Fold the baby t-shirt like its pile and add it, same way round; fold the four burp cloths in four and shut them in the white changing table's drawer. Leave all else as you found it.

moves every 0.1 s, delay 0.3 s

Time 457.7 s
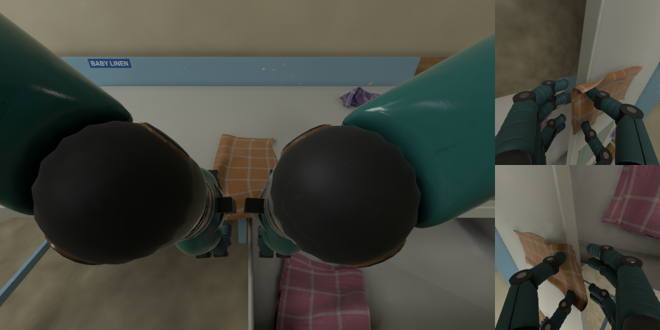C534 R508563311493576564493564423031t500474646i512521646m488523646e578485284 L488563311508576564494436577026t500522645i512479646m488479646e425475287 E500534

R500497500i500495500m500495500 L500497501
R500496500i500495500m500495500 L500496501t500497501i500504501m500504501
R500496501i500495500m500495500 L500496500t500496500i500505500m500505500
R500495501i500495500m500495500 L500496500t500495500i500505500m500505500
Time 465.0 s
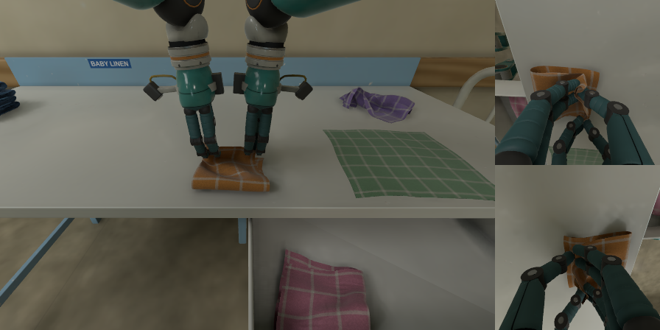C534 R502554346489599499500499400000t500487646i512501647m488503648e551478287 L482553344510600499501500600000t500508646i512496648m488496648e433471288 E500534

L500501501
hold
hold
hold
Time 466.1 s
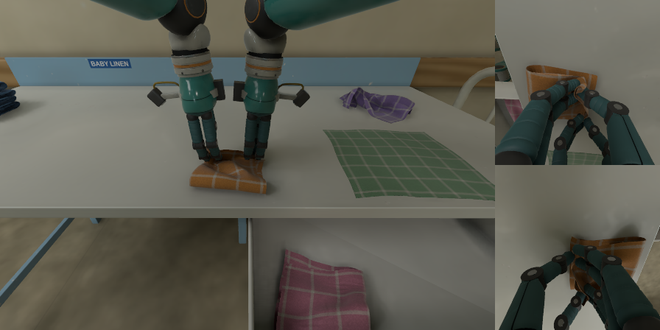C534 R502557347490599500500500400000t500487646i512501647m488503648e547481286 L482555345510600500501500600000t500508646i512496648m488496648e435473288 E500534

Rt500512495i500492496m500490495 Lt500489494i500510495m500510495
Rt500507497i500500498m500498497 L500500501t500495497i500503497m500503497
Rt500502499i500508499m500506499 Lt500502499i500495499m500495499
Rt500500499i500510499m500508499 Lt500505499i500493499m500492499
Rt500499500i500509500m500508500 Lt500506500i500493500m500492500
Rm500505500 Lt500504500m500495500
Ri500502500m500502500 Lt500501500i500498500m500498500
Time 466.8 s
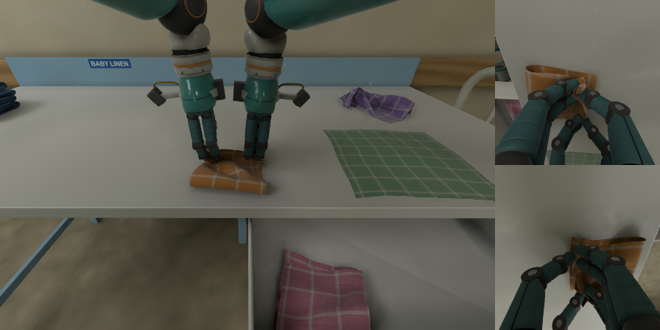C534 R502557347490599500500500400000t500488645i512505646m488506646e547481286 L482555345510600500500500600000t500509645i512493647m488494647e435473288 E500534

hold
Rt500497500i500502500m500503500 Lt500502500i500497500m500498500
hold
Rm500502500 Li500498500
Lm500499500
Rt500497500i500503500m500503500 L500500501t500503500i500497500m500497500
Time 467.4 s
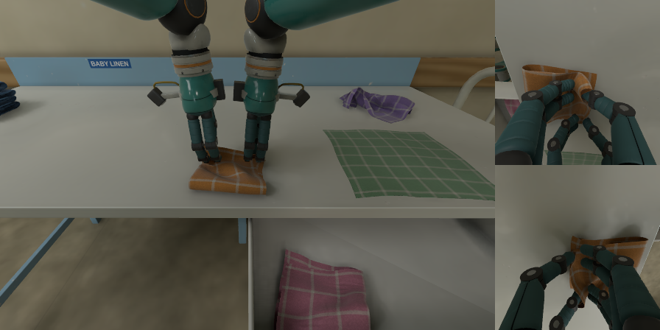C534 R502557347490599500500500400009t500487645i512512646m488512646e547481286 L482555345510600500501500600009t500514645i512488646m488488646e435473288 E500534

Ri500503500 Lm500497500
hold
hold
Rt500497500i500504500m500503500 Lt500503500i500497500m500496500
L500500501
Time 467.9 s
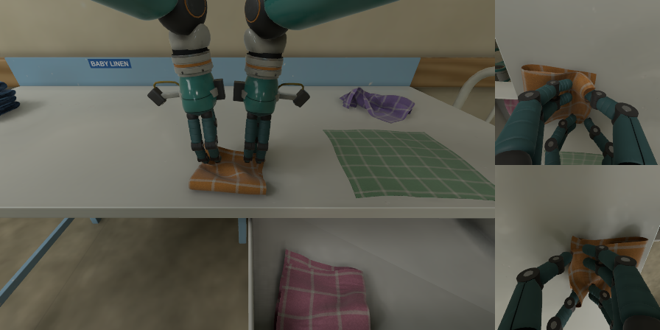C534 R502557347490599500500500400016t500483645i512516646m488516646e547481286 L482555345510600500500500600016t500517645i512484647m488484646e435473288 E500534

hold
Ri500501500 Lm500499500
R500497501t500495500i500505500m500506500 L500497500t500506500i500494500m500495500
R500491501t500495500 L500490501
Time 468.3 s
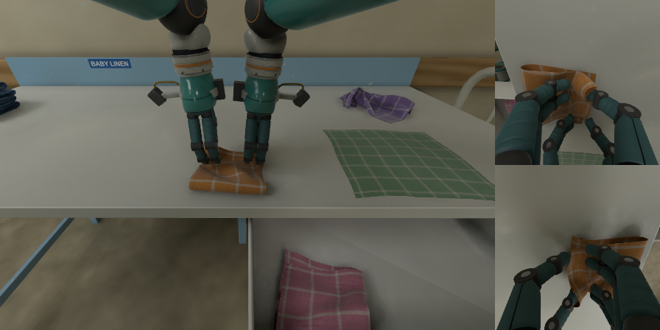C534 R502557347490599500500500400023t500480645i512520646m488519646e547481286 L482555346510600500500500600023t500520645i512481647m488480646e435473288 E500534

R500486502 L500485502
R501485502 L500485502
R503488498501500499500t500492500i500508500m500507500 L496489498502500500500t500508500i500492500m500492500
R506493491503500498500t500486500i500513500m500513500 L490493491506499501500t500513500i500487500m500486500
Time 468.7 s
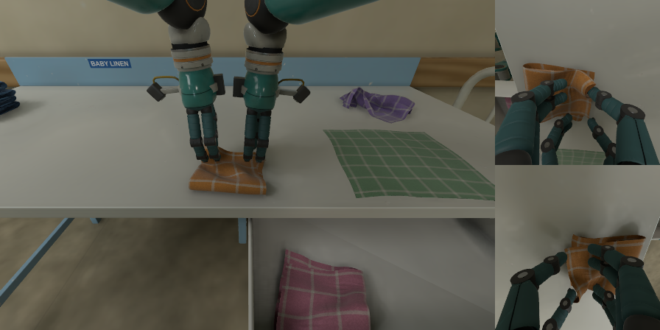C534 R502554347490599500500500400032t500475645i512524646m488524646e548480286 L482552346510600500501500600032t500525645i512476647m488476647e435472288 E500534

R509496486505500498500t500488500i500512500 L485496485509499502500m500488500
R511497483506500498500 L482497481510500502500e466475493
R511497482505500498500 L481497480510500502500
R511497482505500498500 L481497480510499502500
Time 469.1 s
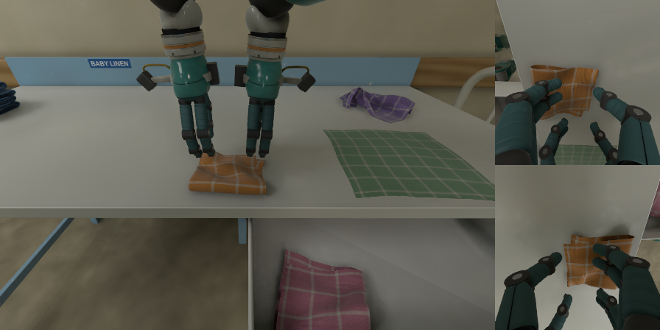C534 R503550345491600503500503400051t500465646i512533647m488533647e554475288 L479548344508599506500494600051t500535645i512467647m488467647e429467288 E500534

R511496482505500498500 L481497480510499501500
R511496481505500499500 L481498479510500501500
R511496481505500499500 L481497479510500502500
R511496482505501498500 L481497480510499502500
